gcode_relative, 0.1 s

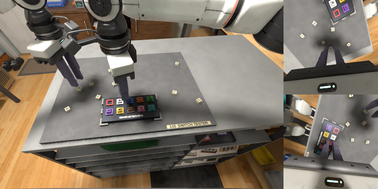R 405 58 84, 0 -1 -100, 94 34 -1, 15. L 476 238 76, 0 -1 -100, -98 20 0, 26. Base. Head 0 52. Camera 145 0 411, 62 0 -79, 0 -100 0

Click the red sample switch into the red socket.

T1 G91 G1 X-0.2 Y13.9 Z-0.5 A-0.1 B0.4 C-3.2 S12.5
T2 G91 G1 X1.4 Y3.2 Z-7.0 A-0.1 B0.1 C-0.4 S26.4
